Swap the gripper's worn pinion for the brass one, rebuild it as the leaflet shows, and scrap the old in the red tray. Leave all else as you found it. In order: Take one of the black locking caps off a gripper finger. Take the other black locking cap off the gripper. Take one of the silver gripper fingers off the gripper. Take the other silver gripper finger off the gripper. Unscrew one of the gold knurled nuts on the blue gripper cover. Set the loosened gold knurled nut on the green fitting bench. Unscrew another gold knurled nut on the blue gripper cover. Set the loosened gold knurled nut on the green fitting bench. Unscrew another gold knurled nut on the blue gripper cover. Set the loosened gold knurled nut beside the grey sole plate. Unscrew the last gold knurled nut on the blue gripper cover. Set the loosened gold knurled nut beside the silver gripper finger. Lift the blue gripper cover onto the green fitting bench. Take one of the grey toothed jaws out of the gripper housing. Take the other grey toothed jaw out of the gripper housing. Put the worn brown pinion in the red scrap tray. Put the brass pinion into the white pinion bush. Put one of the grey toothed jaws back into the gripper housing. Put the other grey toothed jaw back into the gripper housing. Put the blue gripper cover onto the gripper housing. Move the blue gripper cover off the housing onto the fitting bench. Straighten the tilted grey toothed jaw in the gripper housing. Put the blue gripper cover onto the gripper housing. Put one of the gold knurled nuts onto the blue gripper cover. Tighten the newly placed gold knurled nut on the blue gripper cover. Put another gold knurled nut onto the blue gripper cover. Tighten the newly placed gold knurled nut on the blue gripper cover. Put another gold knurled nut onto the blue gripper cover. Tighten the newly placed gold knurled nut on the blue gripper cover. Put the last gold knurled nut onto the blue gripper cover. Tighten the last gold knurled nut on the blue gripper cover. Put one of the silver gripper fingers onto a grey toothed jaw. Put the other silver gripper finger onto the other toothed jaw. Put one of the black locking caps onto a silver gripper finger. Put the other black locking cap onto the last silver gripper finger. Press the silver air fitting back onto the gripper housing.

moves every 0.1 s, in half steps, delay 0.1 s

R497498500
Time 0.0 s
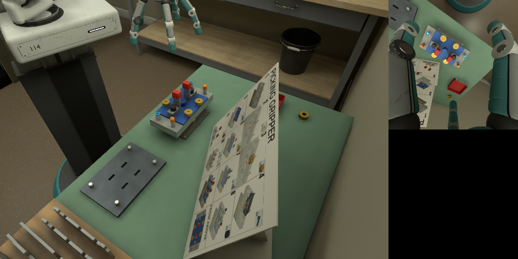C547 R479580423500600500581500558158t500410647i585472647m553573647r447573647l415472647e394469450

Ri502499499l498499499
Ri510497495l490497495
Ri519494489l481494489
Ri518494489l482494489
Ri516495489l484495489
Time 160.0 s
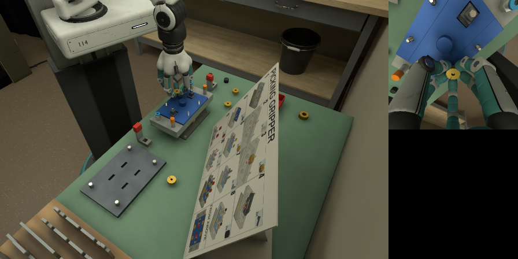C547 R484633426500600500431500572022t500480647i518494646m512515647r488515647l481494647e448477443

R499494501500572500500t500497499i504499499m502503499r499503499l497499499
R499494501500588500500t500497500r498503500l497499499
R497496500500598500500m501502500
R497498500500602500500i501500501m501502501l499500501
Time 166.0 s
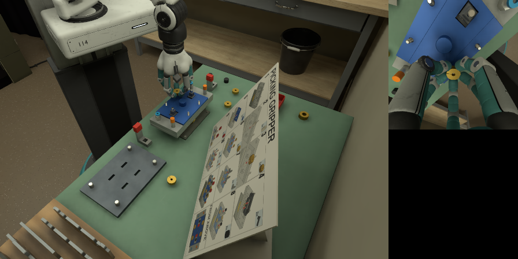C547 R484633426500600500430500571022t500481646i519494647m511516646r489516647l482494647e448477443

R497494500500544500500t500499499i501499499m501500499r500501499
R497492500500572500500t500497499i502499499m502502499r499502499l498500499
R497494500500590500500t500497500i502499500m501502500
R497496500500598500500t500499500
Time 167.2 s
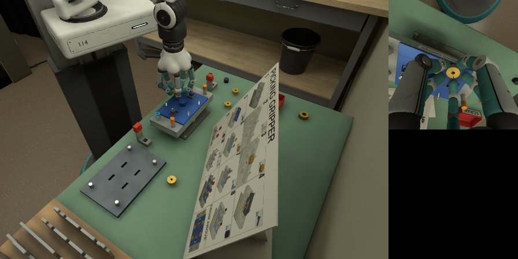C547 R484632426500600500592500538030t500477646i522493647m514519646r486519646l478493647e447476443

R497498500500602500500
R497498500500602500500
R497498500500600500500
R497498500500600500500
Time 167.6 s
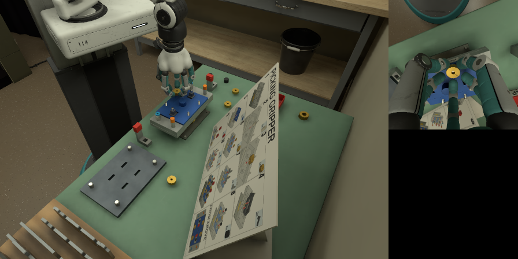C547 R484632426500600500592501462031t500476646i522493647m513519646r486519646l478493647e447476443

R497500500500600500500
R497500500500602500500
R497498500499602499500
R497498500499600499500
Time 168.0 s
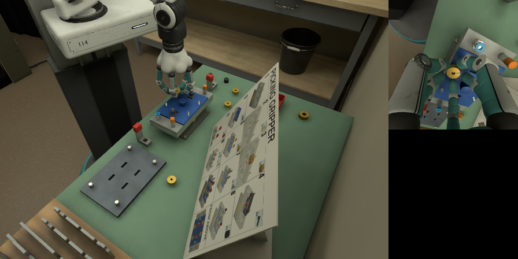C547 R484632426500600500548501412031t500476646i522493647m513519646r486519646l478493647e447476443

R499500501500600500500
R499500501500602500500
R497502500500602500500
R497504500500600500500
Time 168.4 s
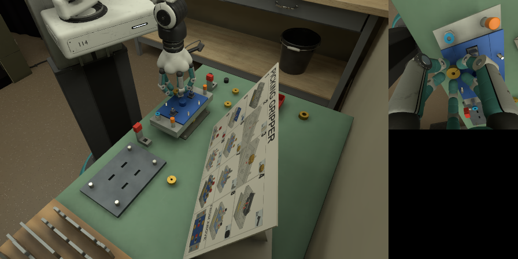C547 R484632426500600500463500407031t500476646i522492647m513519646r486519646l478493647e447476443

R499504499500594500500t500503500i497502500m498497500r502497500l503501500
R497502500500580500500t500504500i495502500m498496500r503496500l505501500
R497500500499556499500m498496500
R497498500499526499500t500504501i494502500m497496500r503496500l505501500
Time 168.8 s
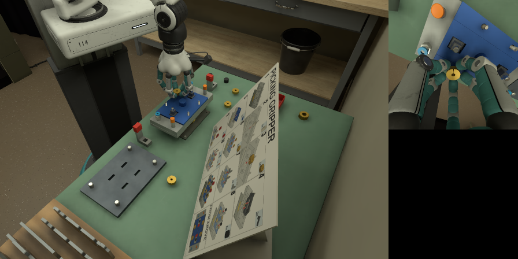C547 R484633426500600500414500449025t500479646i519494647m512517647r488517647l481494647e448477443

Rt500504501i494502500m497496500r503496500l505502500
Rt500503500i499500499m499500500r500499500l501500500
Rt500505496i490503494m494493495r505493495l509503495
R497500500500482500500t500511492i482506488m489486489r510485489l518505488
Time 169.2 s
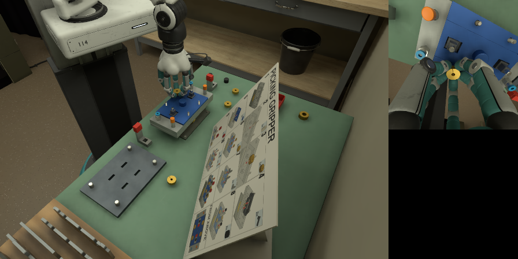C547 R484633426500600500411500455022t500481648i517494648m511515648r489515648l482494648e448476443

R497500500500454500500t500515490i476508484m486480485r514481485l523507484
R497498500500430500500i477507485m487482486l522507485
R497496500500412500500t500512494i480505488m489485489r513486489l518507489
R497496500501402499500t500514492i477505486m488482487r514484487l520508487
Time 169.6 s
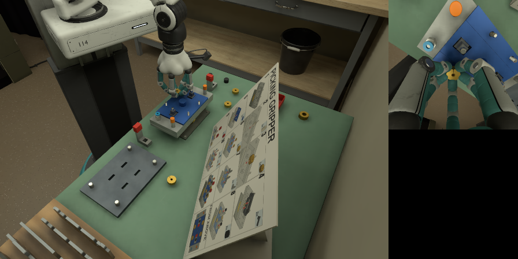C547 R484633426500600500436500423019t500482645i517496646m510514646r489513646l484494646e449477443

R497496500501398499500r515484487l520509487
R497496500500398500500
R499496501500398500500
R499496501500398500500
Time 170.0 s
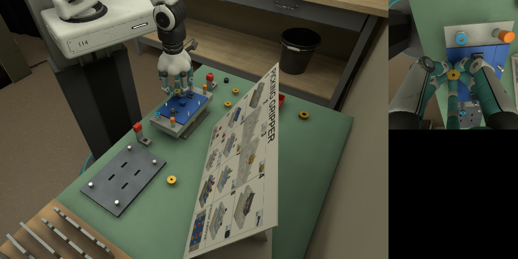C547 R484633426500600500508500400019t500483645i517495646m511514646r489514646l484495646e448477443

R497496500500400500500
R497496500500400500500
R497496500500398500500
R497496500500398500500m486483487l521506486
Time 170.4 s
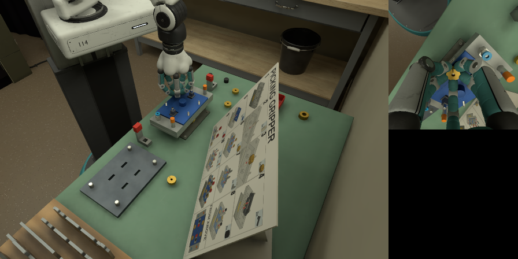C547 R484633426500600500576500435019t500483645i516494646m511514646r490514646l484495646e448477443

R499496501500400500500
R499496501500400500500
R497496500500398500500
R497496500500398500500
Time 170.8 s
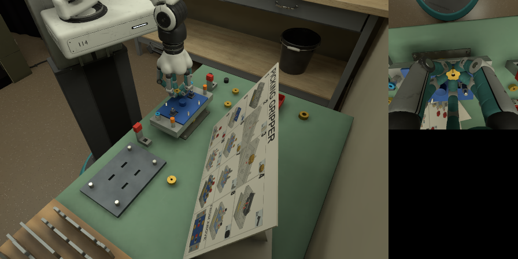C547 R484633426500600500600500507019t500482646i516495646m510514646r489514646l484495646e448477443

R497496500500398500500
R497496500500398500500
R499496501500400500500
R499496501500400500500r515484487
